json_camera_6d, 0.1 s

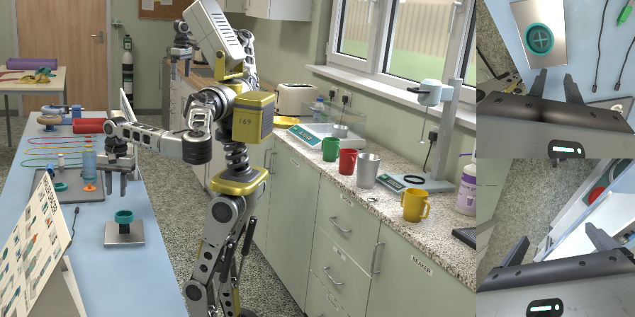R -250 -362 2177, -6 95 31, -37 27 -89, 110. L -385 105 1577, -7 96 27, -99 -10 11, 34. Base. Camera 1595, 6 -95 -31
{"right": {"position": [-0.250, -0.362, 2.177], "rotation": [0.927, 0.170, -0.334, -0.370, 0.267, -0.890], "gripper": 0.110}, "left": {"position": [-0.385, 0.105, 1.577], "rotation": [-0.135, 0.263, -0.955, -0.989, -0.100, 0.112], "gripper": 0.034}, "base": [0.000, 0.000, 0.000]}

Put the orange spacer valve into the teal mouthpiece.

{"right": {"position": [-0.250, -0.362, 2.177], "rotation": [0.927, 0.169, -0.334, -0.369, 0.266, -0.890], "gripper": 0.110}, "left": {"position": [-0.409, 0.096, 1.616], "rotation": [-0.416, 0.196, -0.888, -0.905, -0.182, 0.384], "gripper": 0.034}, "base": [0.000, 0.000, 0.000]}
